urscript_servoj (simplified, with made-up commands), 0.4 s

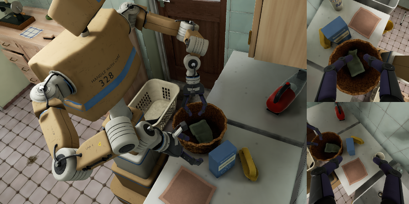R joints 78 37 -49 86 -84 -9 172, 530 -192 412, 39 47 -79, 77 -64 0, 78, tips 0 -48 146, 0 47 147. L joints 64 21 -61 93 -81 -22 173, 430 61 262, 18 -42 -89, -91 -41 1, 26, tips 0 22 146, 0 -20 146. Torso joints 722. Camera 727 -561 1139, -43 52 -74, 87 46 -18
right: servoj([1.3681, 0.6419, -0.8625, 1.5047, -1.4701, -0.1496, 3.0090])
right: rq_move(97)
right: set_thumb([0.000, -0.048, 0.146])
right: set_index([0.000, 0.047, 0.147])
left: servoj([1.1253, 0.3599, -1.0679, 1.6196, -1.4062, -0.3814, 3.0184])
left: rq_move(203)
left: set_thumb([0.000, 0.022, 0.146])
left: set_index([0.000, -0.020, 0.146])
set_torso([0.722])

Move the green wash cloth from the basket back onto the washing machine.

right: servoj([1.3705, 0.6412, -0.8626, 1.5035, -1.4717, -0.1493, 3.0098])
right: set_thumb([0.000, -0.047, 0.146])
left: servoj([0.8395, 0.3613, -0.8848, 1.5977, -1.4625, -0.6928, 3.0366])
left: rq_move(196)
left: set_thumb([0.000, 0.024, 0.146])
left: set_index([0.000, -0.023, 0.147])
